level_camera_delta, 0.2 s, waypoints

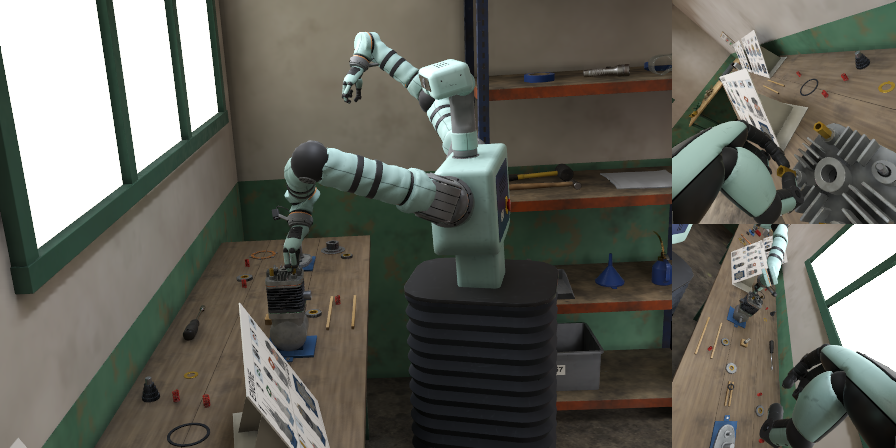R 29 335 2504, -7 100 5, -61 0 -79, 12, tips 14 22 91, 14 57 92, 6 36 63. L -151 662 1854, 0 100 0, 20 0 98, 1, tips 15 -29 90, 16 -48 92, 6 -37 54. Base. Camera 886, -2 28 96, 100 7 0

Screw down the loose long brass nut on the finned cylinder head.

R500500500500500500501t499498500m500500499 L500499500500554500499t501495497i501506497m500500499 B500500500
